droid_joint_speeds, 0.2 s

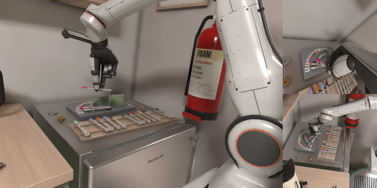R joints -15 16 92 -55 66 55, 689 63 139, -3 0 -100, 75 -67 -2, 5, tips 21 53 176, 34 80 178, 9 80 178, -14 60 80, -31 60 72. Torso joints 432. Base. Camera -49 430 321, 74 -63 -24, -62 -78 11

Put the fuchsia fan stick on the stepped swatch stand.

[0.41, 0.14, -0.13, 0.73, -0.86, -1.05, 1.00, 0.000, 0.000, 0.000, 0.000, 0.000, 0.000, 0.000, 0.000, 0.000, 0.000, 0.000, 0.000, 0.000, 0.000, 0.000, 0.000, 0.000, 0.000, 0.00]
